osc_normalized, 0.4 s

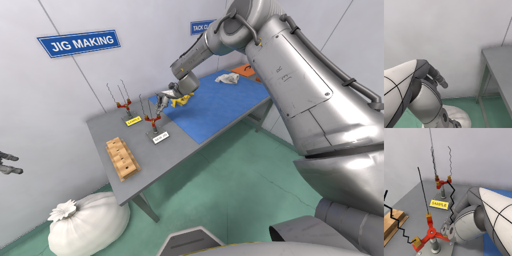R 695 54 132, -32 51 -80, 86 50 -3, 0, tips 18 47 133, 19 54 135, 7 47 70, -11 45 62. L 464 526 163, 19 -35 -92, -69 -72 13, 49, tips 11 -6 134, 16 -96 136, 7 -47 80, -11 -43 71. Base. Camera 130 -13 554, 69 -14 -71, -20 -98 0

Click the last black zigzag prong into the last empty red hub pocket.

[-0.005, 0.016, 0.074, 0.000, 0.000, 0.000, 1.00, 0.001, 0.006, -0.003, 0.000, 0.000, 0.000, -0.004, 0.006, -0.005, 0.000, 0.009, -0.008, 0.006, 0.000, -0.003, 0.000, 0.000, 0.000, 0.05, 0.000, 0.000, 0.000, 0.000, 0.000, 0.000, 0.000, 0.000, 0.000, 0.000, 0.000, 0.000, 0.000, 0.000, 0.000]
